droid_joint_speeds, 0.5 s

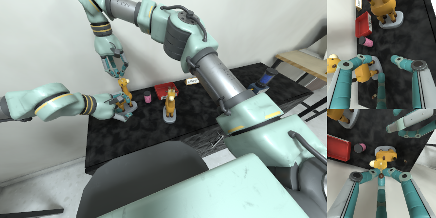R joints 105 -1 -85 53 -127 131 111, 569 23 222, -3 -1 -100, 21 98 -1, 6, tips 0 -12 146, 9 6 146, -10 5 146. L joints 99 42 -99 135 -133 60 -77, 440 32 130, 36 -56 -75, -92 -33 -20, 50, tips 0 33 146, 29 -17 146, -28 -17 147. Torso joints 273. Base. Camera 99 -23 503, 60 -21 -78, -33 -95 0

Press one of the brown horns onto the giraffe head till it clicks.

[-0.05, 0.02, 0.01, 0.06, -0.01, -0.04, 0.06, 1.00, 0.000, 0.000, 0.000, 0.000, 0.000, 0.000, 0.000, 0.000, 0.000, 0.00, 0.00, 0.00, 0.00, 0.00, 0.00, 0.00, 0.65, 0.000, 0.000, 0.000, 0.000, 0.000, 0.000, 0.000, 0.000, 0.000, 0.000, 0.000, 0.000, 0.000]
